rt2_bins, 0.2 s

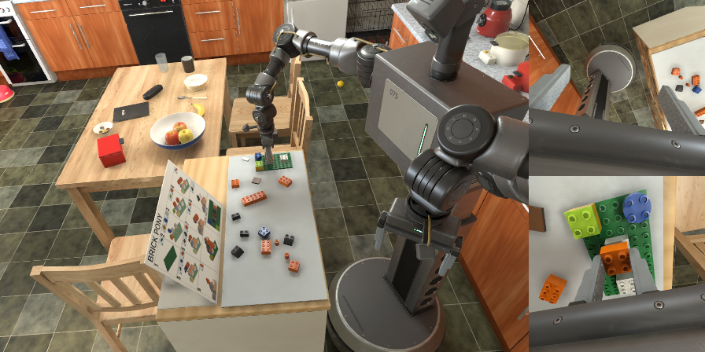R 369 -503 66, 0 0 -100, -27 -96 0, 30. L 351 339 462, 0 0 -100, 64 -77 0, 110. Base. Camera 701 633 1078, -19 -70 -69, -94 33 -8

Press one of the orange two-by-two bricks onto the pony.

0 128 128 127 128 128 128 253 128 128 128 128 128 128 0 128 128 128
